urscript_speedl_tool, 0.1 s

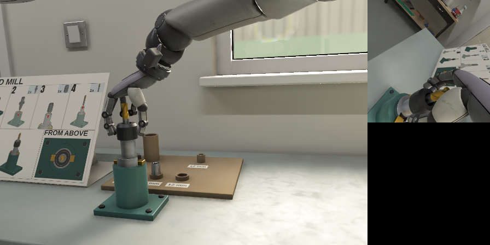R -112 104 558, -3 100 -5, -93 -1 37, 48, tips 12 9 104, 20 69 106, 5 70 105, -8 34 55. Base. Camera 1051, -1 17 99, 100 4 0

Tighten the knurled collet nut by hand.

speedl(in_tool([-0.004, -0.001, -0.002, 0.00, -0.05, -1.56]), a=5)
rq_move(103)
set_thumb([0.000, 0.000, 0.000])
set_index([0.000, 0.000, 0.000])
set_middle([0.000, 0.000, 0.000])
set_ring([0.000, 0.000, 0.000])
set_base([0.000, 0.000, 0.00])
